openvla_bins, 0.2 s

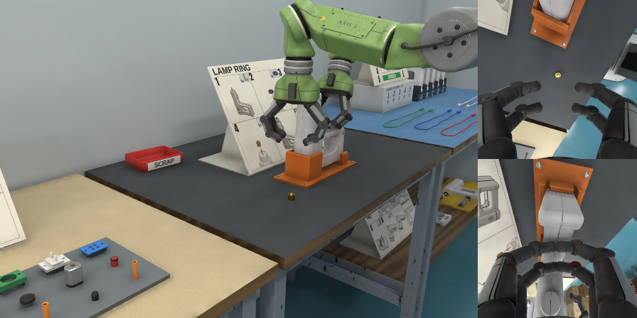R 227 -79 1166, -23 97 -5, 85 18 -50, 0, tips 18 -7 129, 18 4 129, -18 5 131, -18 -6 131. L 120 -36 971, -1 95 32, 93 13 -33, 46, tips 18 31 131, 18 -31 131, -18 -31 131, -18 31 131. Base. Camera 399, 1 -95 -31

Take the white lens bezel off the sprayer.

128 128 128 128 128 128 1 128 128 128 128 128 128 128 128 128 128 128 128 133 87 129 128 127 128 94 128 128 128 128 128 128 128 128 128 128 128 128 128 128 128
